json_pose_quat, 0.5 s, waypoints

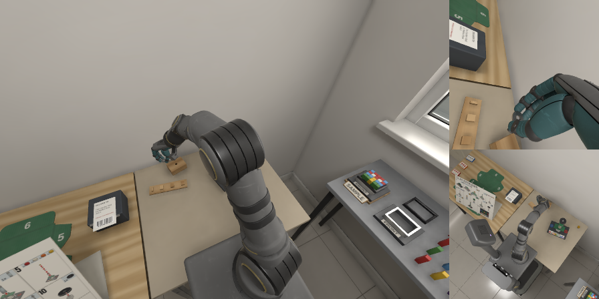R 522 161 191, 0 5 -100, 66 75 4, 11, tips 13 28 105, 18 53 105, 3 51 105. Base. Camera 12 127 750, 62 -27 -74, -40 -92 0
{"arm": {"position": [0.522, 0.161, 0.191], "rotation": [0.006, -0.353, -0.935, -0.022], "gripper": 0.011, "thumb": [0.013, 0.028, 0.105], "index": [0.018, 0.053, 0.105], "middle": [0.003, 0.051, 0.105]}, "base": [0.000, 0.000, 0.000]}

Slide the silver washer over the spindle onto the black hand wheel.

{"arm": {"position": [0.497, -0.029, 0.271], "rotation": [-0.001, -0.615, -0.789, -0.019], "gripper": 0.000, "thumb": [0.013, 0.035, 0.103], "index": [0.017, 0.049, 0.104], "middle": [0.003, 0.048, 0.105]}}
